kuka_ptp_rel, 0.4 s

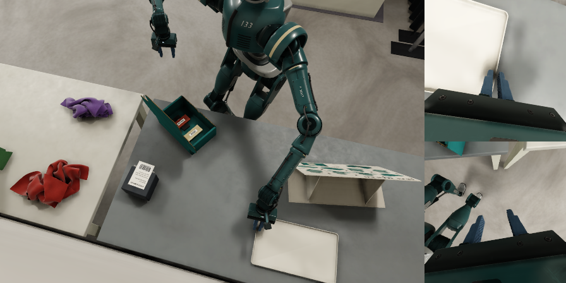R joints 48 63 -49 133 78 -104 17, 330 -248 182, 0 0 -100, 71 -70 0, 50. L joints 61 63 -88 52 79 -40 34, 523 629 22, 36 26 -90, 60 -80 1, 11. Torso joints 421. Base. Camera 776 662 1289, -26 -33 -91, -77 64 -1

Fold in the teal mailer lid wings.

R: PTP_REL {A1 -0.13, A2 0.20, A3 0.70, A4 -0.98, A5 0.59, A6 1.60, A7 -2.90}
L: PTP_REL {A1 1.54, A2 1.80, A3 0.37, A4 2.81, A5 -1.21, A6 -2.01, A7 0.99}
L: GRIP(16.4)
